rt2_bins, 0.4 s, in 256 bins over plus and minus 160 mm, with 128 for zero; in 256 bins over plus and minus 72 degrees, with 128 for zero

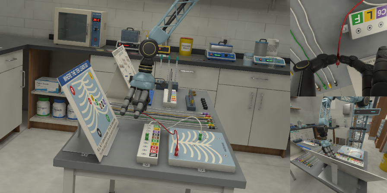R 688 -357 857, 6 10 -99, 48 87 12, 4, tips 0 -16 158, 30 115 166, 0 11 160, -30 116 164. Camera 908 1138 1298, -15 -96 -24, -99 13 9

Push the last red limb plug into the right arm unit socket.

0 129 128 130 128 128 128 255 128 130 127 128 127 129 128 126 126 128 130 127
